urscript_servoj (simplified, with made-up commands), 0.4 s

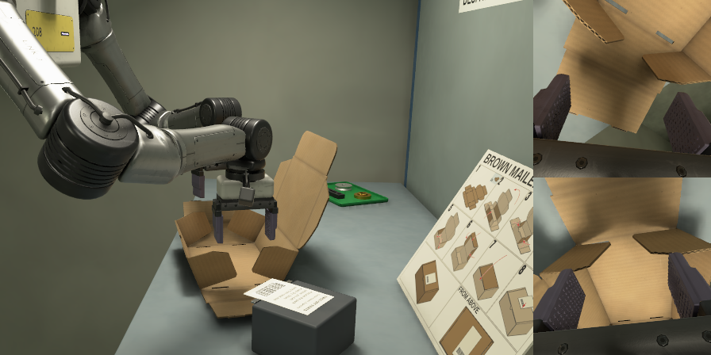R joints 44 27 -70 96 -130 89 -46, 467 -105 931, 0 0 -100, -96 -29 0, 84. L joints 17 30 -41 114 36 -104 -4, 385 170 941, -1 -2 -100, -80 -60 2, 94. Torso joints 509. Base. Camera 548 -1072 1253, -4 97 -22, 100 5 2
right: servoj([0.7733, 0.4749, -1.2251, 1.6676, -2.2672, 1.5591, -0.8000])
right: rq_move(27)
left: servoj([0.3033, 0.5258, -0.7243, 1.9980, 0.6366, -1.8202, -0.0702])
left: rq_move(0)
set_torso([0.509])
set_base([0.000, 0.000, 0.0000])

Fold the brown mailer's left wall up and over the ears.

left: servoj([0.4011, 0.4825, -0.8536, 1.9327, 0.6369, -1.8051, -0.2856])
set_base([0.000, 0.000, -0.0001])
